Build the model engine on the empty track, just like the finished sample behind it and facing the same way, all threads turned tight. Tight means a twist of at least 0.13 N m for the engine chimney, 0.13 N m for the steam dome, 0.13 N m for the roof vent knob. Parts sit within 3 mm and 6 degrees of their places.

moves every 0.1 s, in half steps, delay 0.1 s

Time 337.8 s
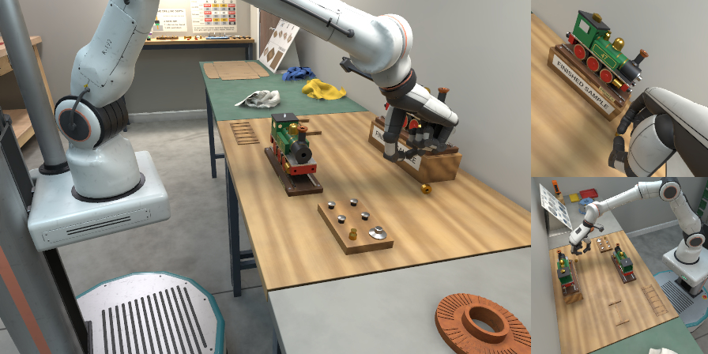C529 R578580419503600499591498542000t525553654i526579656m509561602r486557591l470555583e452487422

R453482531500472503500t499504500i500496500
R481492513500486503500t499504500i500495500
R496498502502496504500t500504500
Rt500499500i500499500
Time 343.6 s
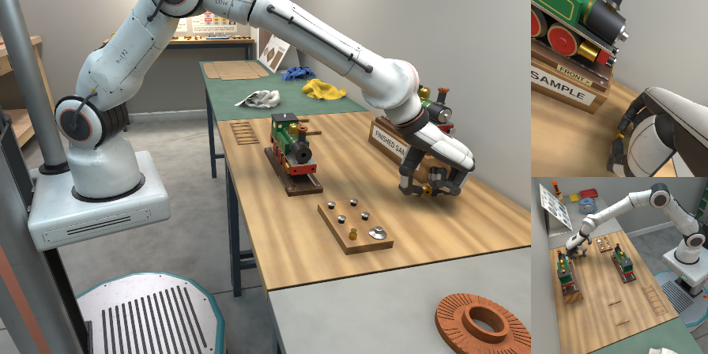C529 R594600404502600499600498496005t525546654i525584656m509561595r487557585l470557576e466498419

R484498437500508500500
R486500442500508500500m500502498r500502498l500501498
R488500449500506500500
R491506461497504500500m500502498r500502498l500501498
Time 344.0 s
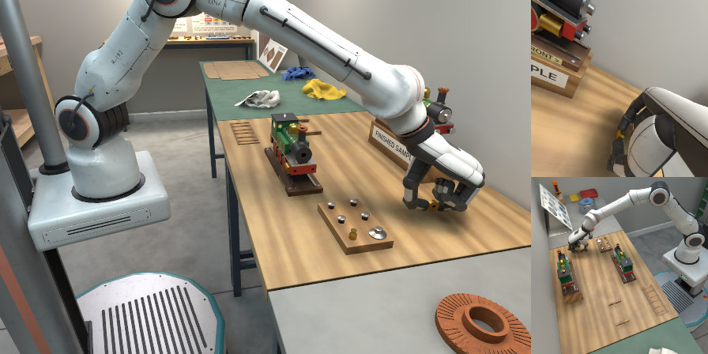C529 R592600392502600500600498491005t524546654i526584656m509562591r486558581l470558574e465498415

R494510482497502500500
R495508496m500501499r499502499
R497502500
hold
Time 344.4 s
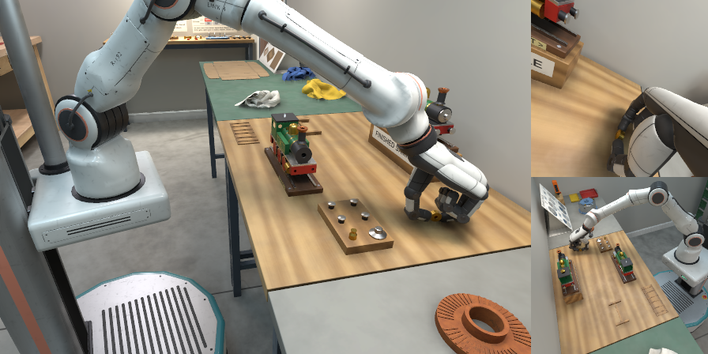C529 R591602387501600499599499489006t524546654i526584656m509564589r486560580l469559572e465499414

hold
Rt500502499i500498499
Rt500501500i500499500
Rt500499500i500501500
Rt500499500i500502500
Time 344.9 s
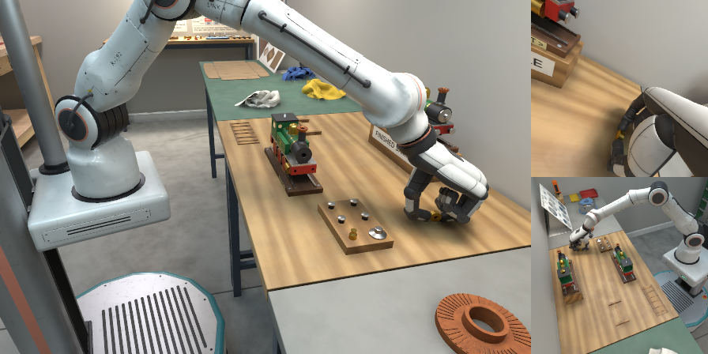C529 R591602387501600499599498489008t524545654i526584656m509564589r485561580l469559572e465499414

Rt500498500i500503500
Rt500497499i499503500
Rt500494500i499509501m500499505r500499502l500499502
Rt500496500i498510500m500498510r500500505l501497507
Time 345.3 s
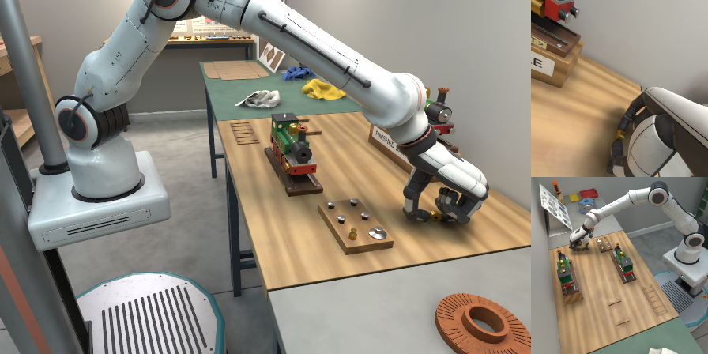C529 R591602387501600499599499489012t524542654i525587656m509564589r485561580l469559572e465499414

Ri499509501m500497511r500498505l501498505
Ri499505501m500500508r500497509l501498508
R497498500497500500500m500500506r500498507
R497494500492500501500i499501501r500501504l501499505
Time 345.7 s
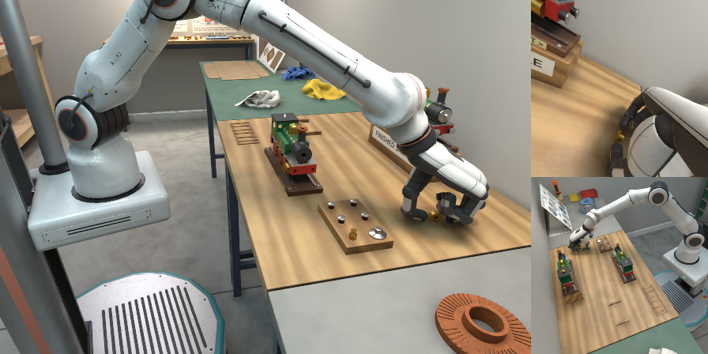C529 R591602387501600499599498489018t524539654i524596656m509561601r486558587l469556579e465499414

R497492503484500500500r500500503
R498494506475498502500i500498500m499500501l501500502
R498496506469498503500i500497500
R498494506467500501500r500499501
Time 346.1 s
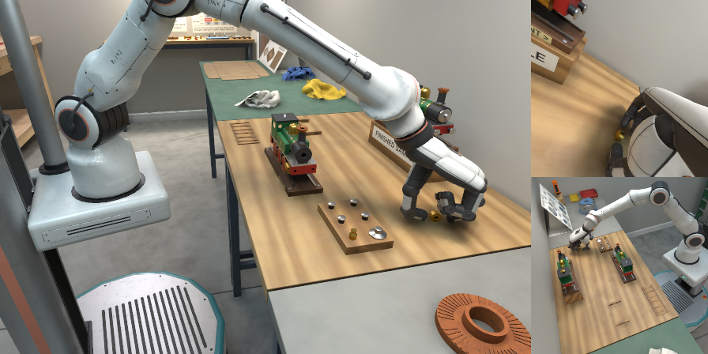C529 R591601387501599488599498490019t524539654i524597657m509561605r486558593l470555584e465497416

R499494507466498500500i500498500
R499496507467498501500
R499496504467500501500
R499498504465500502500
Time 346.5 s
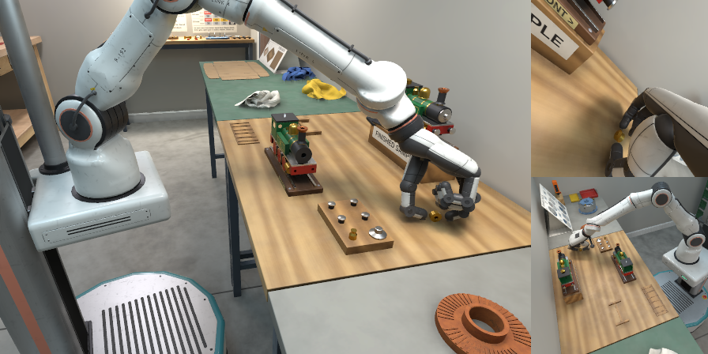C529 R591600386500594465600497491017t524539654i524595657m508561605r486557594l470555585e465496422

R499498507462498502500
R498498506461498504500
R499498504459498502500
R499500504463498500500
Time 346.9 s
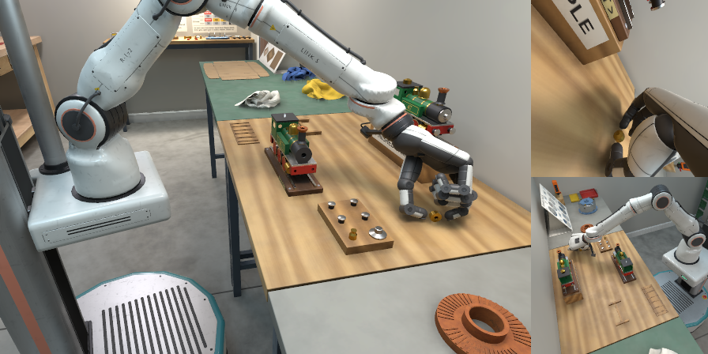C529 R591600386499581441600497493017t524539654i524595657m508561605r486557594l470555585e467498428

R499500504467500501500
R497498503475500502500
R497500500480500502500
R497500500489500501500
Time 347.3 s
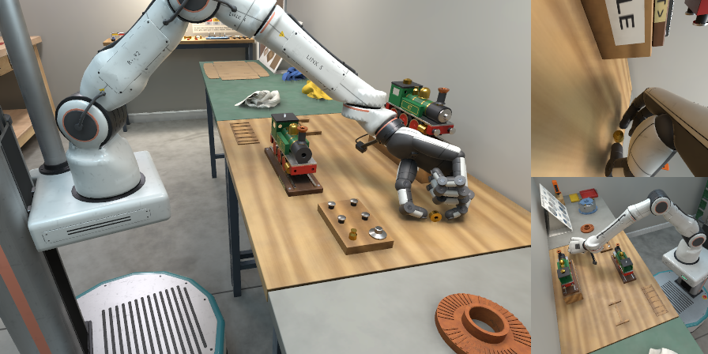C529 R591599386498565424600496494017t524539654i524595657m508561605r486557594l470555585e470501432

hold
hold
R497500500498500499500
R499502502
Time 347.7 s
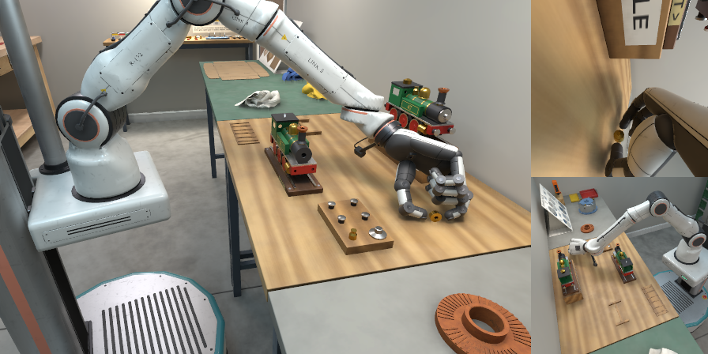C529 R591599386498561421600496494017t524539654i524595657m508561605r486557594l470555585e471502433

R499502502
hold
Rt501501501
hold
Rt501502501i501496500
Rt501504500i501494500
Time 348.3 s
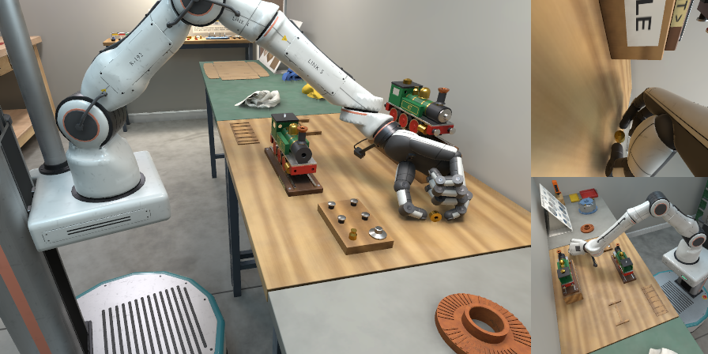C529 R591599386498561421600496495017t524539655i524594657m508561605r486557594l470555585e471502433

Rt501504500
Ri500494500
Rt501502500i501494500
Rt501502500i501494499
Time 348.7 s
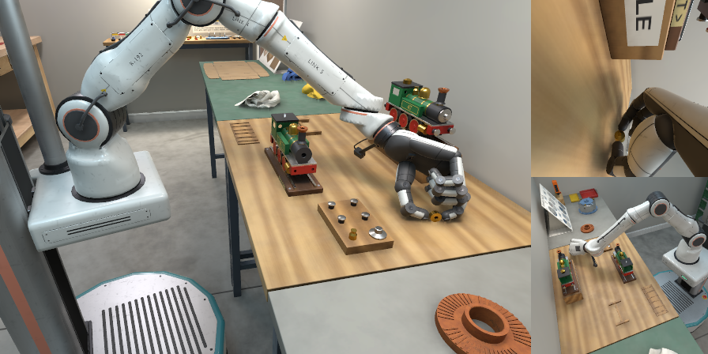C529 R591600386498561421600496495009t524543655i525587657m508561605r486557594l470555585e471502433

Rt501503500i501494499
Rt501500500i500499499
Rt501501499i500498499r500500499l500500499
Rt501503498i500496497m501500496r500501496l500501497
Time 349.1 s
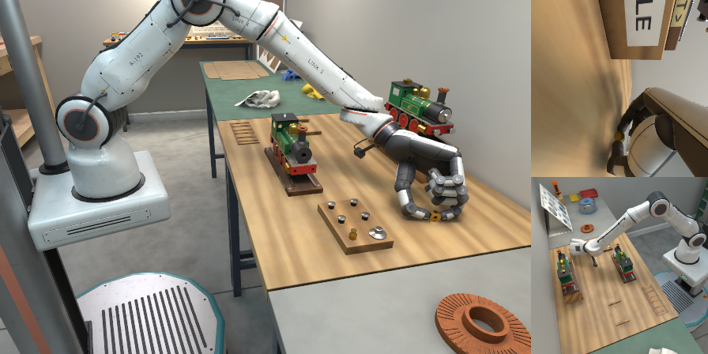C529 R591600386498561421600496495007t524544655i526584657m508561605r486557594l470555585e471502433

R497498500t501505498i500495497r500500496l501501496
R497492500t501505499i500495498m500500495r500500496l501501496
R497484500t501503500i500497500m500500495r500500496l501501496
R498478499t501502500i500498500r500501496
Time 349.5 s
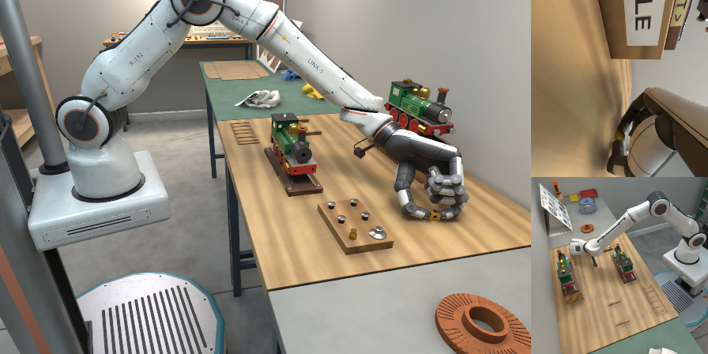C529 R591599386498561421600496495006t524545654i525583656m509561600r486557589l470556580e471502433

R498482499m500501497l500501497
R500488500r500501498l500500499
R499494502
hold
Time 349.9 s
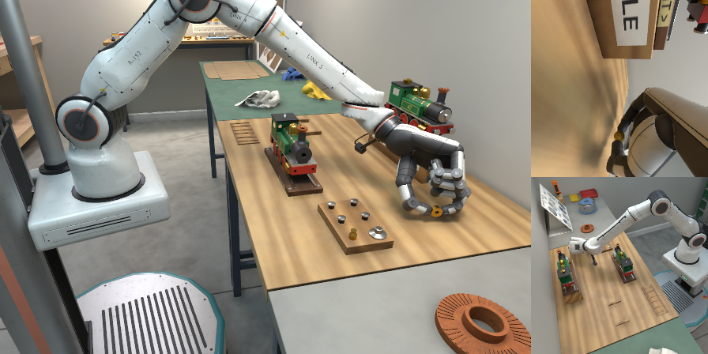C529 R591596386498561421600496495007t524544655i525583657m509562596r486558585l470557577e470501433

hold
R487484510504496501500
R473470519513494503500
R462458530520490504500t500503499i501497499r499501500
R456462537526486506500
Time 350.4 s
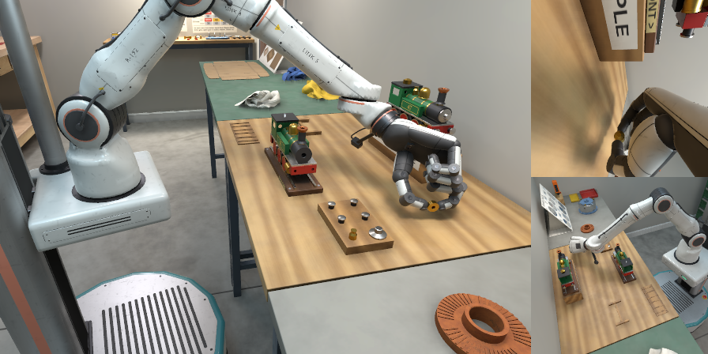C529 R588593388500564423600497497007t524544655i525583657m509562596r486558585l470557577e466497433

R454464540528486507500t500504499i501496498m500500498r500501499l500501499
R451464540528488507500m500501497r500501497l500501498
R450464541529486509500t500505498i500495497m500501496r500501497l500501497
R453464541529486509500m500501496r500501497l500501497
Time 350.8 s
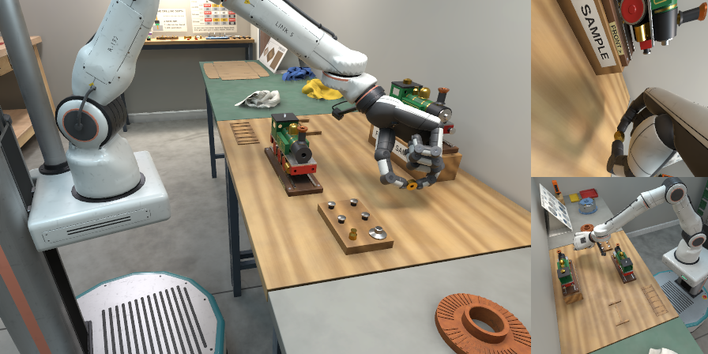C529 R579586397504577436600501507007t524545655i526583657m509563594r486559584l469558576e452486432

R454466540529488509500i501495498r500501497
R455468538528488507500
R456468537528488507500m500500499r499501499l501500499
R455466538529488509500
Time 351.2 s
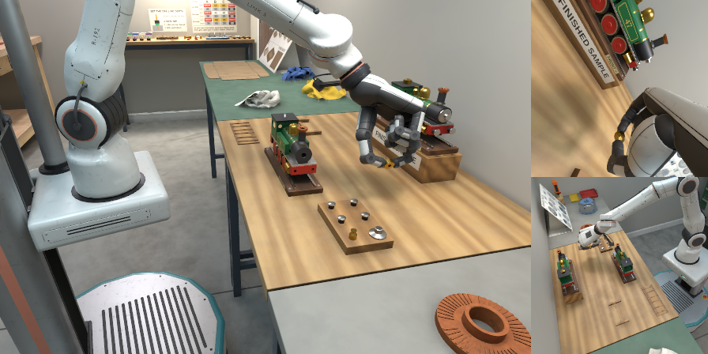C529 R568579408506589455598504520007t524545654i526583657m509564590r486560580l469559573e436479430

R454466540530486507500
R453466541530486507500
R454466540529486509500
R455466541529486509500
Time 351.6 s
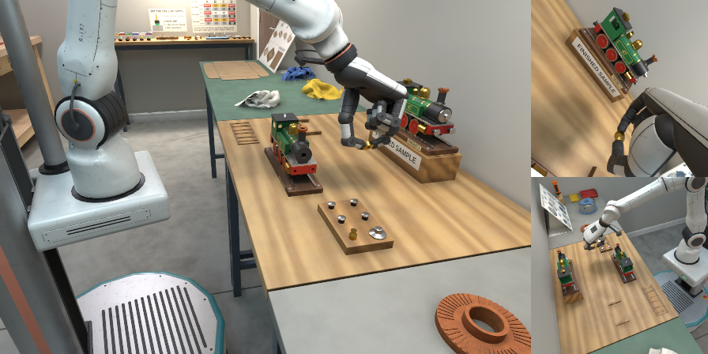C529 R558573418505597475595503531007t524545654i526583657m509564589r485561580l469559573e426476429

R454468540531486510500
R453468541532486508500
R455468541529486509500
R455472541528486510500
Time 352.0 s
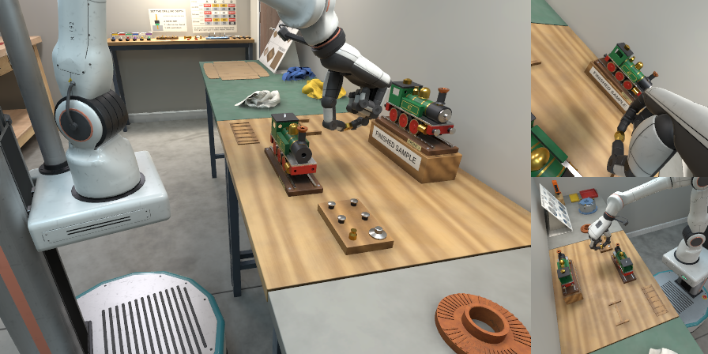C529 R549567426502600493592501540007t524545654i526583657m509564589r485561580l469559573e421475429

R455476541529484512500
R455484541528484513500
R457490542528484516500
R458496541526484519500
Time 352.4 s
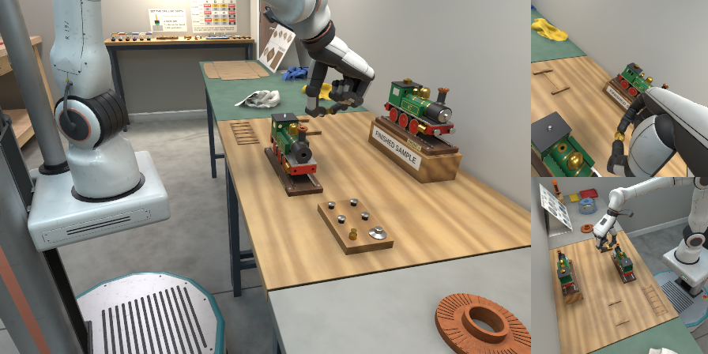C529 R538562438494599514586498551007t524545654i526583657m509564589r485561580l469559573e419475429

R458500543526484519500
R460502542524484518500
R457504542523484519500
R458508541523484519500
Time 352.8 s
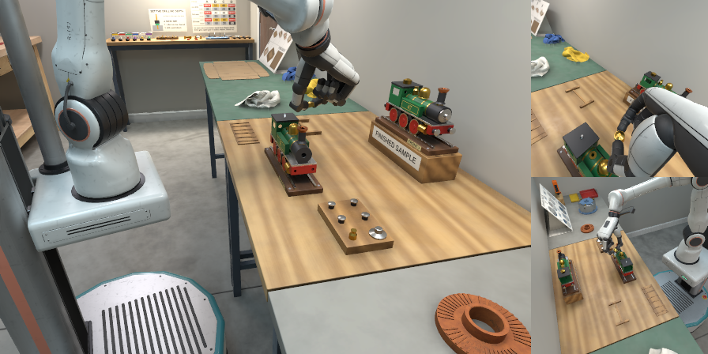C529 R529561447481594528580498560007t524545654i526583657m509564589r485561580l469559573e422475428

R458514543523484519500
R460520542523486519500
R466526534520488517500
R477532525514492512500
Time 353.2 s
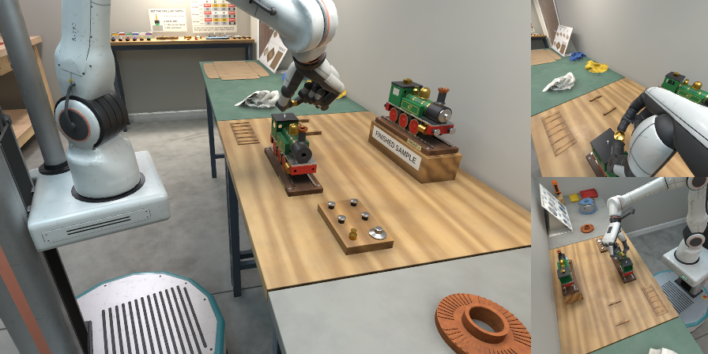C529 R520564456465585539573498568007t524545654i526583657m509564589r485561580l469559573e427476427

R487524513506496508500
Rr500501499
Rt500504499
Rt500502499i500497499m500500501r500500501l500500501
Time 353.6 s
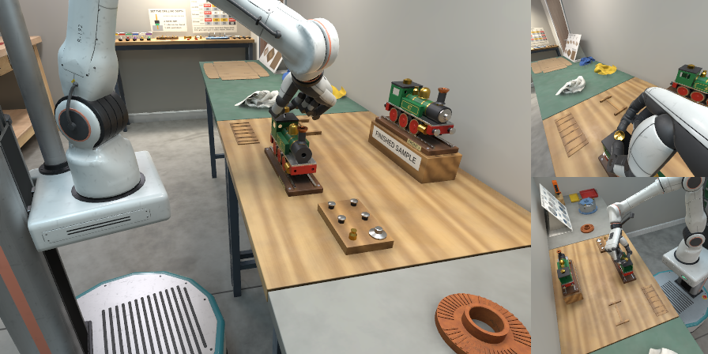C529 R516569460459580543570498571007t524545654i526583657m509564589r486561580l469559572e431477426

Rm500499503r500499503l501499502
R499500502m500499505r500498504l501499503
R499500502500500503500l501499503
R499504502m500500503r500499502
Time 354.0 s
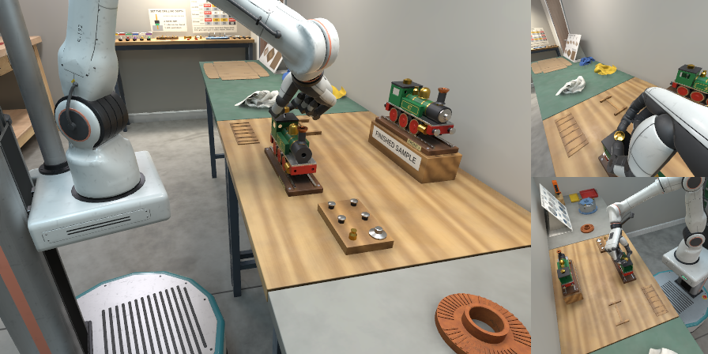C529 R516569460458580543570499571007t523544654i525583657m509563593r486559583l469558575e432478426

R499510502
R497512500
R498510499
R498506499
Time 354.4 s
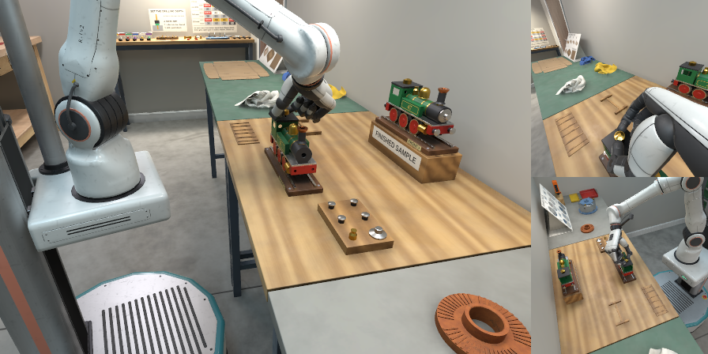C529 R516571460458580543570499571007t523544654i525583657m509563595r486559584l469558576e433478426

Rm500500501r500500501l501500501
hold
Rt500503499i501496498m500500499r500500499l501500499
Rm500500498r500501498l500500498
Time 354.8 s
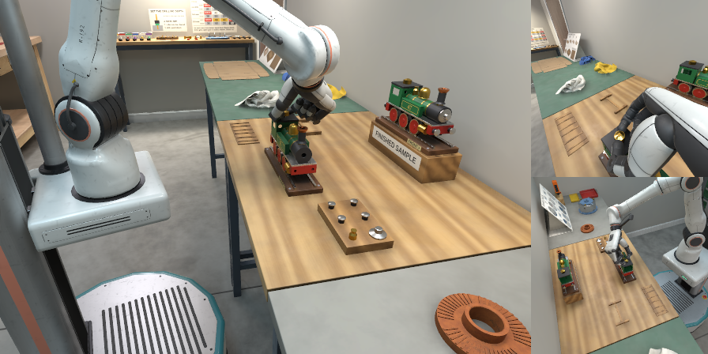C529 R516571460458580543570499571007t524544654i525583657m509562596r486559585l469557577e433478426

Rt500501500i500498499m500500499r500500499l500500499
R499500502t500499500i499500500m500500501r500500501l500500501
Ri500501500
Rt500498500i500502500
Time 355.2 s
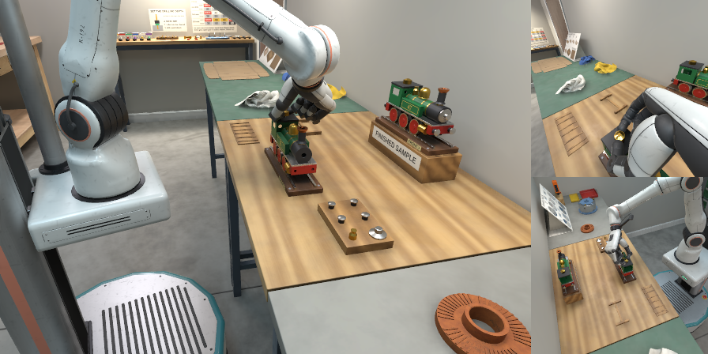C529 R516571460458580543570499571007t524544654i525584657m509562595r486559584l469557576e433478426

R498500499t500497500i500503500
Rt500495501i499505500
Rt499492501i498511500m500499505r500500503l501499503
R497498500t499493501i498511500m500499507r500500504l501498504
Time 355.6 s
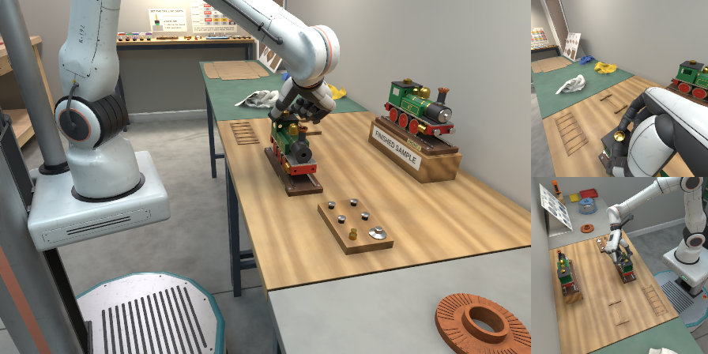C529 R516571460458580543570499571012t524541654i525587657m509563595r486559585l469557577e433478426

R497486500500498500500t499494502i499509500m500500507r499501504l501498504
R499468502501496498500t499497501m500500505r500500503l501499503
R500466500501490493500t500502500i500498500r500500503l500500503
R500480500499480489500t501505499i501496500r500499502l500500502
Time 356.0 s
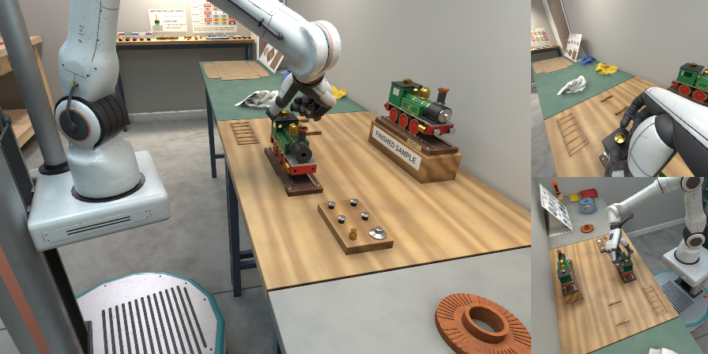C529 R516567460458580542569498573025t523533655i524599656m509562604r486559590l470555582e432478426

R500492503499472486500t501505499r500499502l500500502
R500496503499468486500i500498500
R499496502500466484500r500499501
R497494503500466484500t500501500r500499501
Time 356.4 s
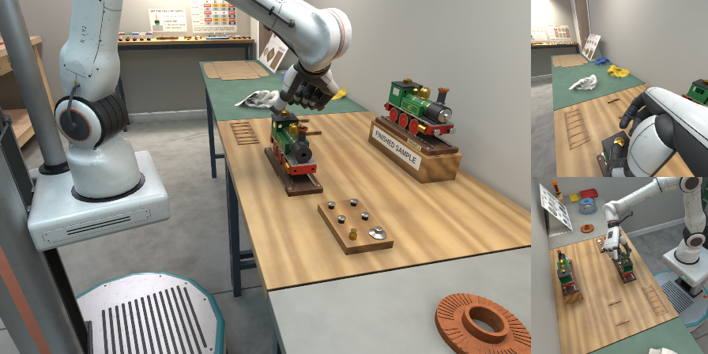C529 R516565460459585532551492586018t524539654i524594657m509561605r486558593l469555585e436479426

R497494503500468484500r500499501
R500494503500468484500
R499496502499468486500
R497496503499468486500
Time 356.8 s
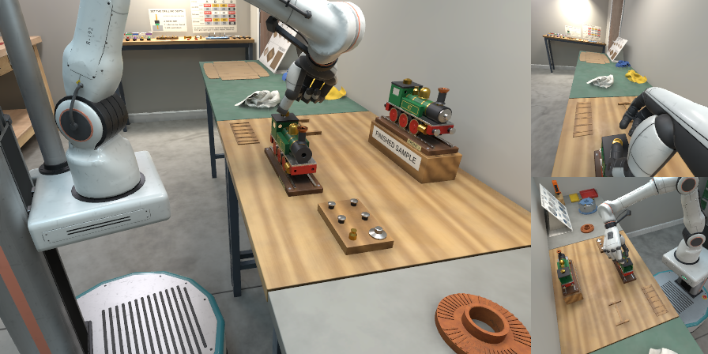C529 R517565460463590523530488595017t524540654i524594657m509561605r486557594l469555585e439480427

R497494503498468483500
R496494502498468483500
R496496502500468484500
R497496500499468486500
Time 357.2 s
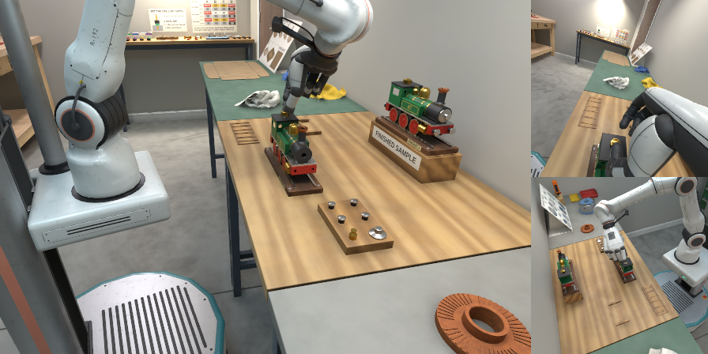C529 R517564460471595513504487599017t524540654i524594657m509561605r486557594l469555585e441481428

R497496500499468486500
R496496502499468486500
R496496502498468483500
R496496502498468483500
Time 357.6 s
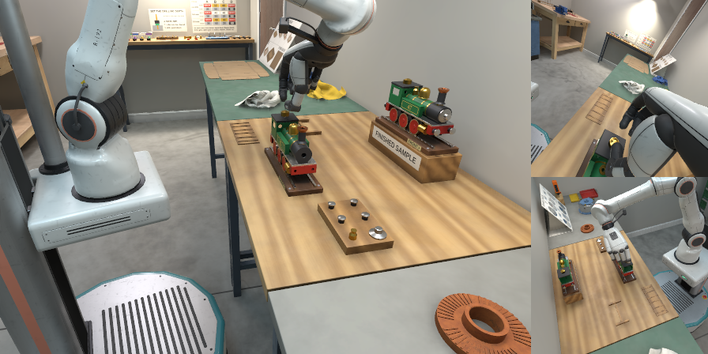C529 R517564460480598506478489597017t524540654i524594657m509561605r486557594l469555585e442481430

R497496500497468485500
R497496500499468486500
R496496499499470486500
R496496499499472486500
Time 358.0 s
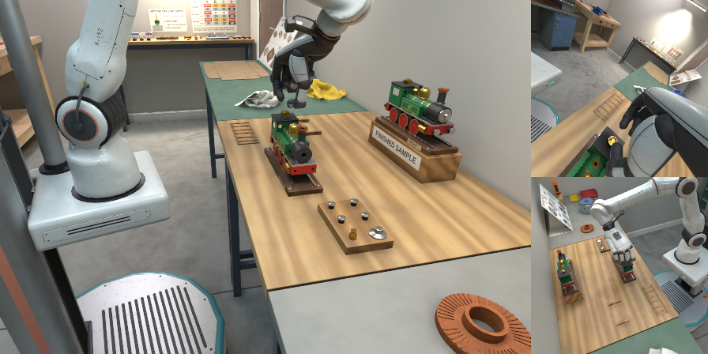C529 R517563460492600502454495589017t524540654i524594657m509561605r486557594l469555585e442481432

R496506499499478489500
R497518500499486494500
R497516500500494497500
hold
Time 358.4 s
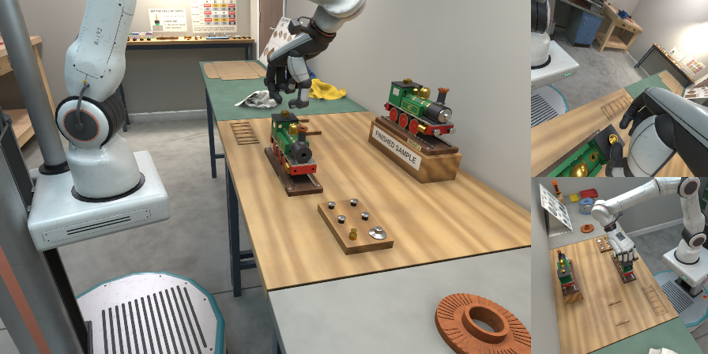C529 R517565460500600500439500580017t524540654i524594657m509561605r486557594l469555585e441481433

R498498499500500500500
R498498499
hold
hold
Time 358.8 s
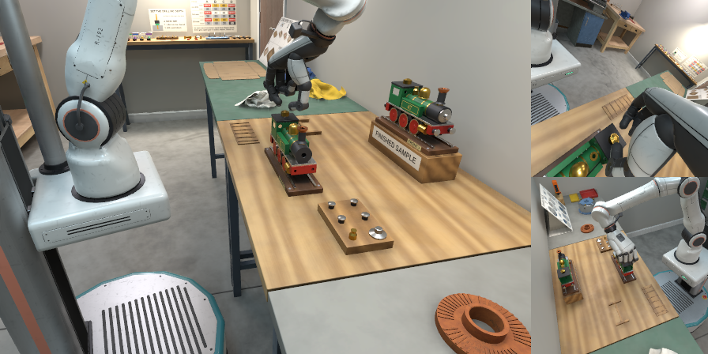C529 R517566460500600500439500579017t524540654i524594657m509561605r486557594l469555585e441481433

hold
R498500499
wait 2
R498506499
R500516497
R500520497
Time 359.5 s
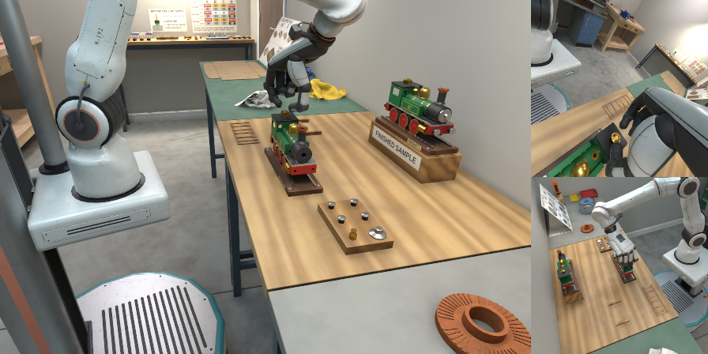C529 R517567460500600500439500579017t524540654i524594657m509561605r486557594l469555585e441481433

R500516500
R497508500
R497502500
hold
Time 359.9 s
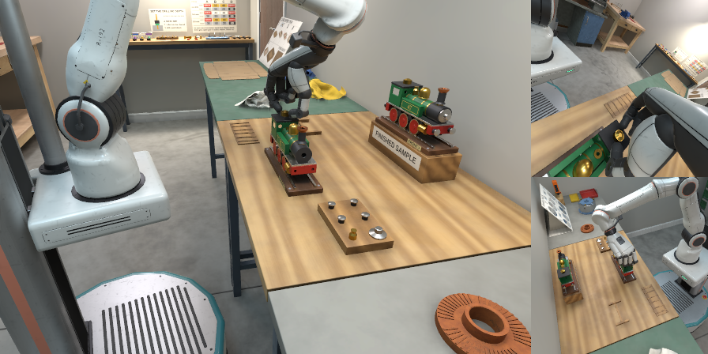C529 R517571460500600500439500579017t524540654i524594657m509561605r486557594l469555585e442481433

hold
Rt501504500i501495500
hold
Rt500504500i500495500
Ri500495500
Rt500502500i501495500
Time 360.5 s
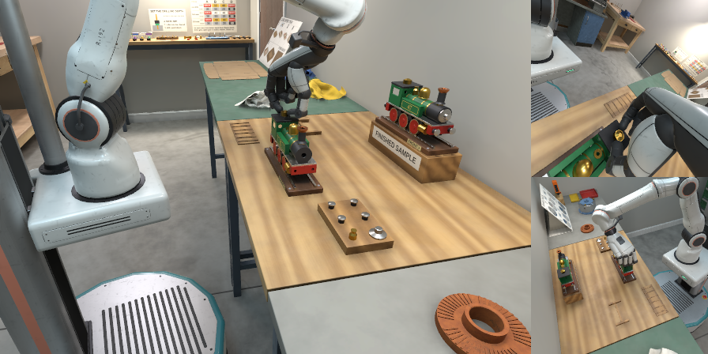C529 R518570460500600500439500579011t525543654i525589657m509561605r486557594l469555585e442481433

Rt500502500i501495500
Rt500503500i500500499
Rt500499500i500499499
Rt500502499i500496498m499500499r500500499l501500499
Rt500505498i501492497m500500496r500500496l501501496
Rt501507497i502491496m500500495r500500496
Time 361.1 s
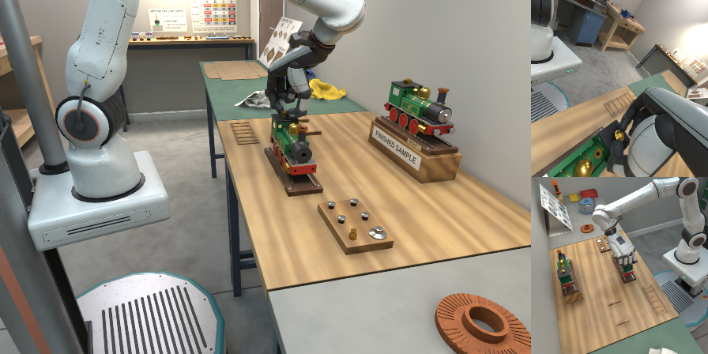C529 R517570460500600500439500579007t524545654i525586657m509561605r486557593l470555585e442481433

Rm500500495r500500496l501501496
Rt501507498i501491497m500500495r500500496l501501496
Rt501507498m500500496r500500496
Rm500500496r500501496l500501497
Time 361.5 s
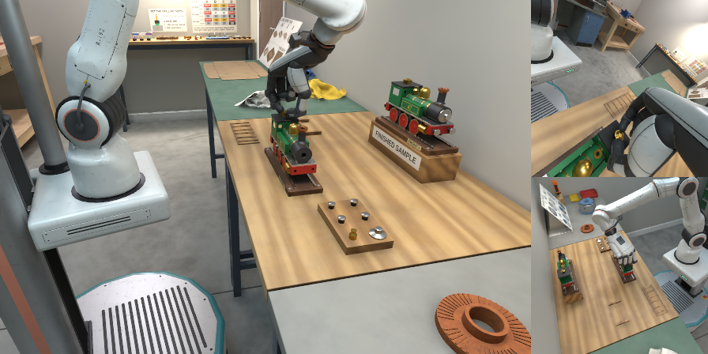C529 R517571460500600500439500579005t524547654i526584656m509562598r486557588l470557579e442481433

Rm500500496r500501496l500501497
Rm500500496r500501496l500501497
Rm500501496r499501496l500501497
R500500497500512500500
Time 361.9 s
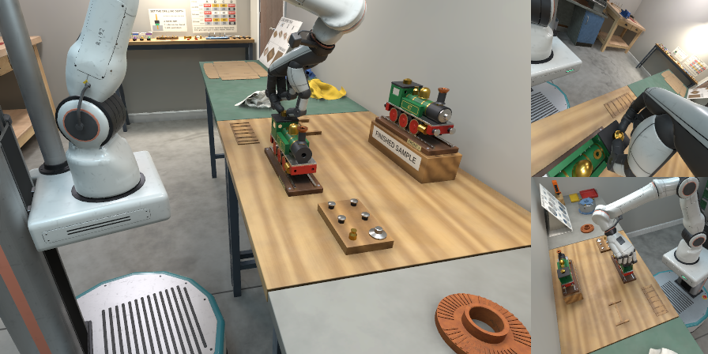C529 R517570460500600500439500579005t524547654i525584657m509562593r486558583l470558575e442481433

R500500497500534500500m500502498r499502498l500501498
R500498497500556500500
R499498494501574498500
R499498494500582497500
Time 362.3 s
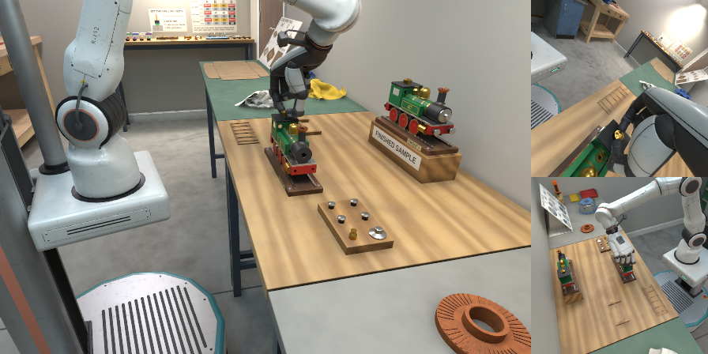C529 R518570460500600499459501591006t524547654i525584657m509564589r486560580l469559572e437479432

R498498496500584497500
R498498496501584496500
R497498495501580496500
R497498495501574496500
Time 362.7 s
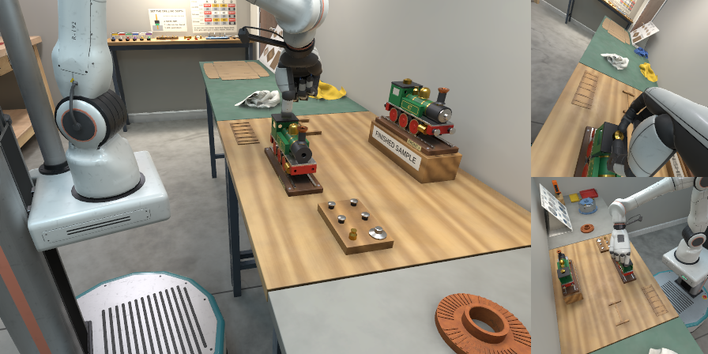C529 R518570459499600499520501598006t524547654i525584657m509564589r485560580l469559572e419475431

R498498496501568496500
R497498497501564496500
R497498497500556497500
R497498497500550497500
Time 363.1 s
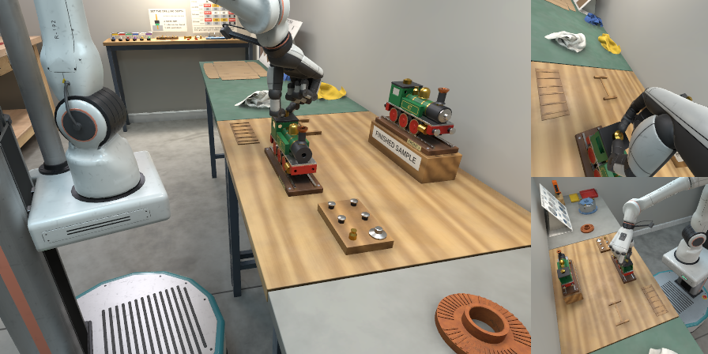C529 R518570459499600500566501575006t524547654i525584657m509564589r485560580l469559572e402474432

R498498499500546497500
R498498499498540499500
R496500499498538499500
R497500500498536499500
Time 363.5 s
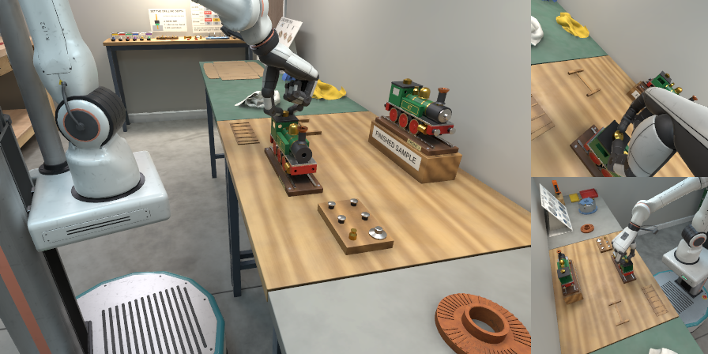C529 R517570458499600500590501544006t524547654i525584657m509564589r485560580l469559572e392475430

R498500499498532499500
R498500499498530499500
R497500500498530499500
R497500500498532499500
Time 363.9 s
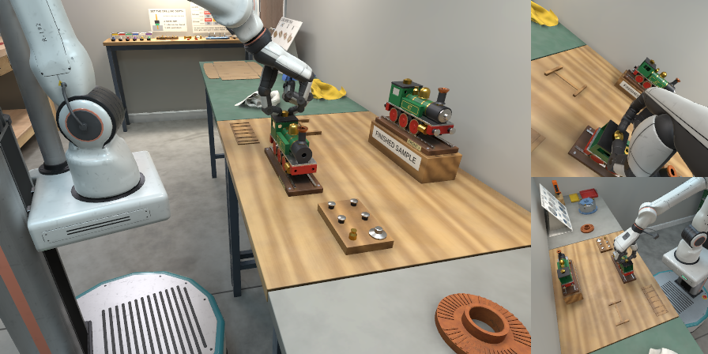C529 R517570458500600500598500521006t524546654i525584657m509564589r485560580l469559572e389475428

R498500499500532500500
R498500499500534500500
R497500500497538500500
R497500500497544500500
